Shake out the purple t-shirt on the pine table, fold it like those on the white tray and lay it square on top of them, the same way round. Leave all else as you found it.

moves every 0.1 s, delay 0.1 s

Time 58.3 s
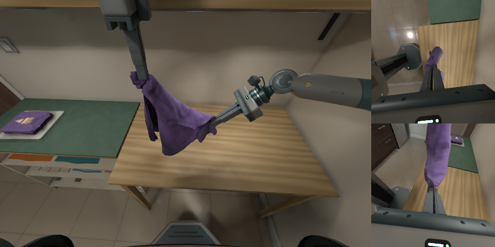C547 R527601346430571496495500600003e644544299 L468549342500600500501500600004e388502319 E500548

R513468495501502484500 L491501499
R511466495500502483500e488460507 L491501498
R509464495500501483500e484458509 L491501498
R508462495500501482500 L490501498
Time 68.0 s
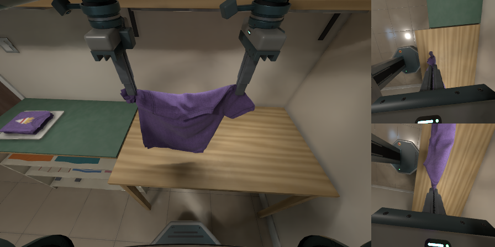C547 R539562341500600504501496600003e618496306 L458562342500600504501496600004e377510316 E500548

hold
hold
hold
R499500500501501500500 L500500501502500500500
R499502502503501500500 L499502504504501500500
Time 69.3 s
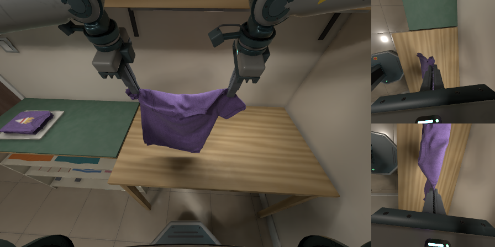C547 R536571351505593535507464593003e615494308 L455571358504593536507464593004e370518314 E500548

R493517525521504499500 L495516538521504498500
R494515526520503499500 L496515538520504499500
R495512526518503499500 L497512537519504499500
R497509526517503499500 L498509536517504499500
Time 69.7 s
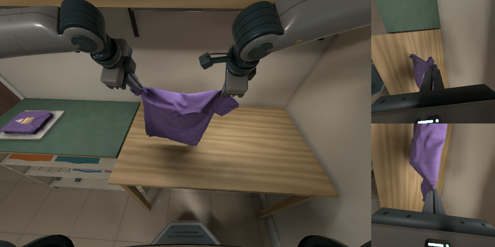C547 R534576360508583556510444582003e609496313 L453577371508583556510444582004e366525313 E500548

R499506527515502499500e488509514 L500506536515503498500
R502504530514501499500e491510512 L501504537513501498500
R504503534512500499500e495512510 L503503539512500498500
R505502539511500498500e497514511 L505502542512500499500
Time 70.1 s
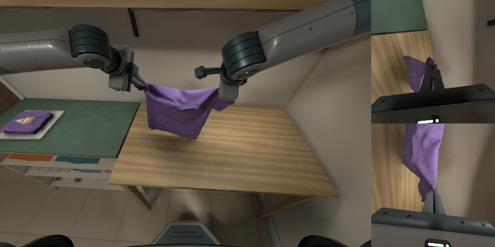C547 R534579371511573568511431572003e606499317 L453579384511573568511431572004e365532314 E500548

R506502543511500498500e498516511 L507501545512500499500
R507501546511500498500e499517511 L507501547511500499500
R508501547511500499500e500517510 L508500548511500498500
R509500548510500499500e500516509 L508500548510500498500
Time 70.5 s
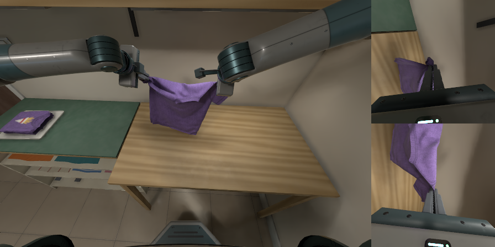C547 R536580386512564576509423563003e605503320 L455580399512564576510423563004e368536318 E500548

R509500548510500499500 L508500546510500498500
R509500547510500499500 L508500545510500499500
R509501544510499499500 L508500542509500499500
R508501540509499499500 L508501538509500499500e517512514
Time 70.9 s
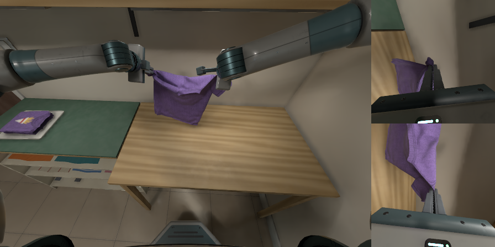C547 R539580402513555582508417555003e605509323 L458580415513555582508417555004e373541322 E500548

R507501535508499499500 L507501533508500499500
R506501529508500499500e495513508 L507501527508500499500
R505501521508500499500 L505502520508500498500
R503503513507500499500 L503502513507500498500
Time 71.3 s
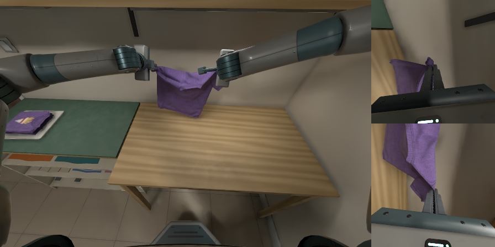C547 R541581413513548587507412547003e604513325 L460581425513548587507412547004e377545325 E500548

R501506505503500499500 L501505504503500499500
R500510498499500500500 L500509498500500500500
R499515492497500501500 L499515492497500501500
R499520488496500501500 L499520488496500501500
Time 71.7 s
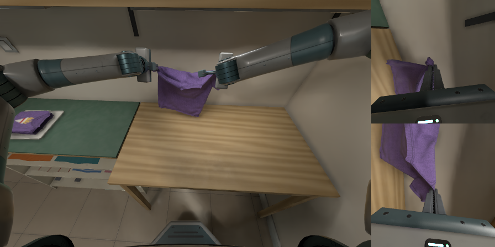C547 R541584414513547587507412546003e604516326 L461584426514546588507411546004e377547325 E500548

R498524484496500501500 L498524484496500501500
R498526482496500500500e496512506 L498527482496500500500
R498527480496500500500e496512506 L498528480496500500500
R497528479496500500500e497512506 L497527479496500501500
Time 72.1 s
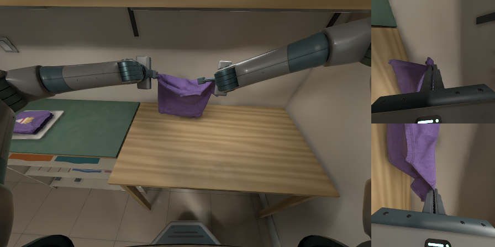C547 R540593409513551585507414550003e604519328 L460593421513551585507414550004e376551324 E500548

R497527477495500501500e498512505 L497526477495500501500
R497525476495500501500e498511504 L497525476495500501500
R497525473494500501500 L497525474494500501500
R497525471494500501500 L497526471494500501500
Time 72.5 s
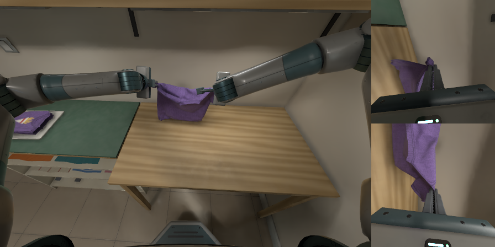C547 R539602401512556582508417555003e603523329 L459602413513556582508417555004e373554322 E500548

R496525469494500501500 L496525469494500501500e494505495
R496525468494500501500 L496525467494500501500
R496526466494500501500 L495524466494500501500
R495525465494501501500e495511506 L496525465494500501500
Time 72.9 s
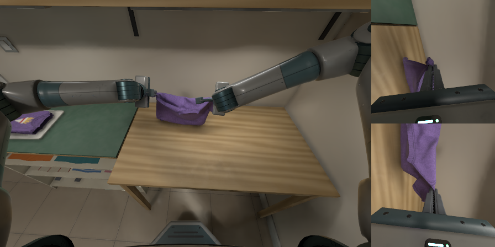C547 R538611391511561578509421561003e603527330 L457611403512561578509421560004e371556320 E500548

R496524465494501501500e493510506 L496524465494500501500
R495523465493500500500 L495523465494500501500
R496522464493500500500 L495522464494500501500
R495522463493500501500 L495522463493500501500
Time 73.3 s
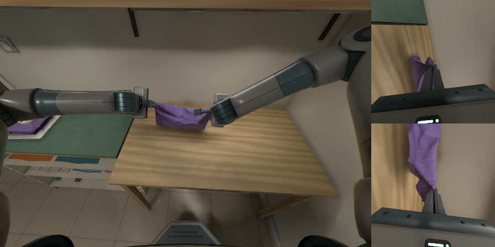C547 R536619380511567574510426566003e602531332 L455619392511566574510425566004e368559318 E500548

R495523460494500501500 L495523461493500501500
R495523459494500501500e492516506 L495523459493500501500
R494523456493500501500e490518506 L495523456493500501500
R494522455493500501500e489518506 L494523455493500501500
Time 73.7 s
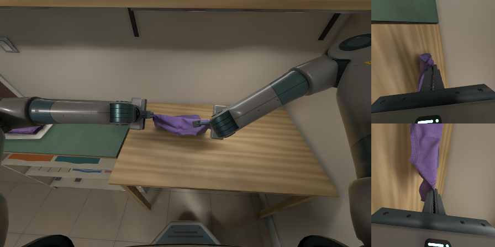C547 R534627366510572569511431571003e599536334 L453627378511572569511431571004e365562315 E500548

R494522455493500501500e489518507 L494522456493500501500
R495522456493500501500 L494521457494500501500
R495520459494500501500 L495520459494500501500
R496519462494500501500 L495518462494500501500
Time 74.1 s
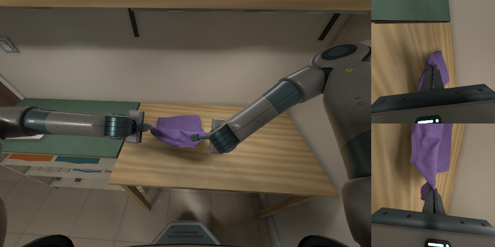C547 R532635352509577563511436576003e595543336 L451635364510577563511436576003e362566311 E500548

R496516466495500500500 L496516466495500501500
R497513471496501500500e489515504 L497513471496500501500e498505497
R497509478497500500500e491509504 L498510478497500501500
R498506485 L499506485
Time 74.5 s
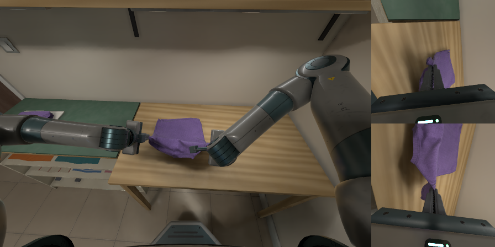C547 R530639342509580559512440579003e592549338 L450640354509580559512440579003e361568310 E500548

R499503491498500500500 L500502491498500500500
L500501495
R501500498
hold
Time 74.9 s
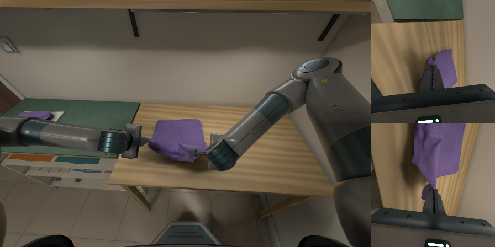C547 R530641340509581558512442580003e591550338 L449641352509581558512441580003e361569309 E500548

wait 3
R501499500 L501499500
R501500500 L502499501
hold
hold
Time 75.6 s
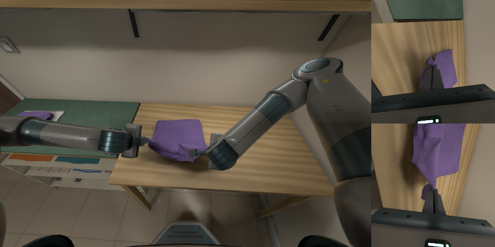C547 R530641340509581558512442580003e591550338 L450641353509581558512441580003e361569309 E500548

hold
R501499499
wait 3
R500501497 L500501496
R500502494 L500502494
R500506489 L499505490
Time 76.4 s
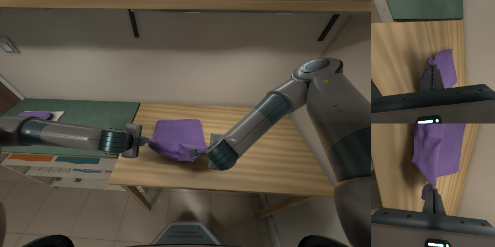C547 R530642340509581558512442580003e591551338 L450642352509581558512441580003e361569309 E500548

R499508486 L498508487
R499511484 L498511484
R499512485 L498513484
R499514486 L498513486
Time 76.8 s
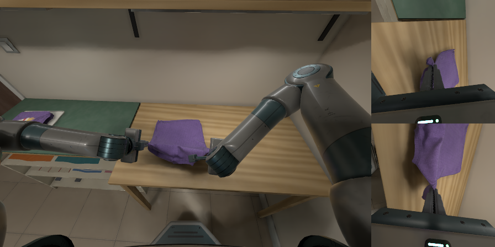C547 R530645336509581558512442580003e588556339 L449645348509581558512441580003e360572307 E500548

R500514489 L499513490
R500514494 L500513494
R501513498e499508500 L501513498
R501514502e501508499 L501514501
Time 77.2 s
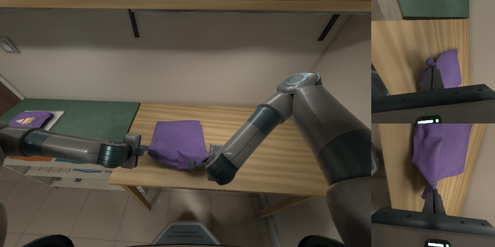C547 R529650333509581558512441580003e586562339 L448650346509581558512441580003e360576306 E500548

R502514503e503506499 L501514504
R502515504e502507498 L501514505
R502514505 L502514505
R502513506 L502513505
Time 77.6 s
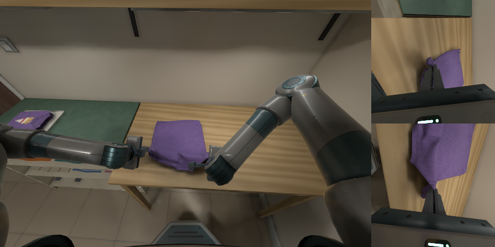C547 R530654335509581558512441580003e587564339 L448654347509581558512441580003e361578306 E500548

R502513507 L502513506
R502512507 L502512507
R502512507 L502512507
R502511507 L502511508
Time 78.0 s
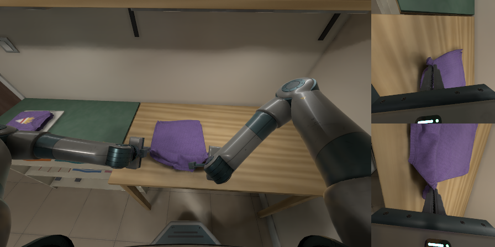C547 R530658337509581558512441580003e588565338 L449659350509581558512441580003e361580306 E500548

R502511507 L502510507
R502511507 L501510507
R501511507 L502510506
R501510506 L502510506
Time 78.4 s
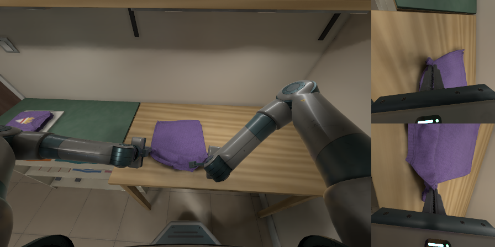C547 R531663340509581558512442580003e589567337 L449663353509581558512441580003e363582307 E500548

R501509505 L502510506e506503505
R501508504 L501508504
R501506503 L501505503
Re500499500 L501502501
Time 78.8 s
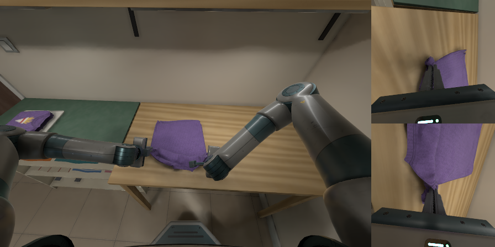C547 R531666342509581558512442580003e589569337 L450666354509581558512441580003e364583308 E500548

hold
hold
hold
R500500499501500500512 L500499499500500500511
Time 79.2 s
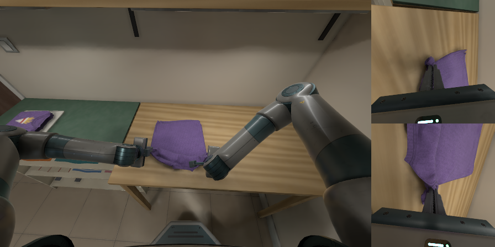C547 R531666342509581558512442580003e589568337 L450666355509581558512441580003e364583308 E500548

hold
R501499499
hold
hold
hold
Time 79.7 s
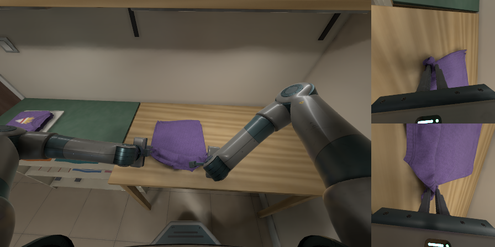C547 R531666342509581558512441580015e589569337 L450666355509581558512441580014e364583308 E500548

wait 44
R500499499500500501515 L501499500500500501515
R500498499 L501498500
R500497499500500500518 L501496499500500500513
R501494497499500500500 L501493497
